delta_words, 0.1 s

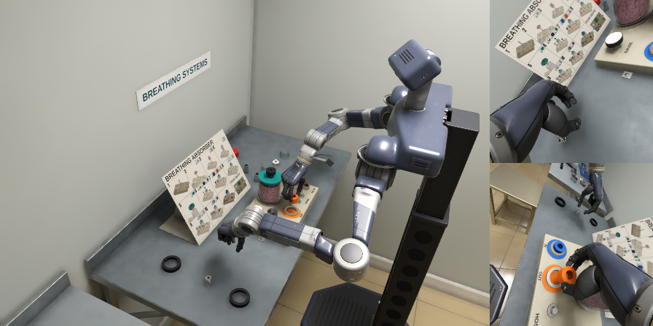R 223 981 1234, 1 100 0, -75 1 -66, 32, tips 15 22 124, 23 68 125, 5 69 125, -10 43 56, -22 42 51. L -6 1001 980, 0 100 0, 55 0 -83, 29, tips 15 -25 124, 23 -69 125, 6 -69 125, -10 -40 66, -21 -39 60. Base. Camera 1928, 2 56 83, 100 -3 0

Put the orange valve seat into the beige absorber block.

R left 2 down 29 near 7 tipnear 1 ccw 2 tipleft 1 close 15t502525493i498487496m500489496r500500500l500500500 L right 0 open 1t500500500i500500499m500499500r500500500l500500500 B500500500
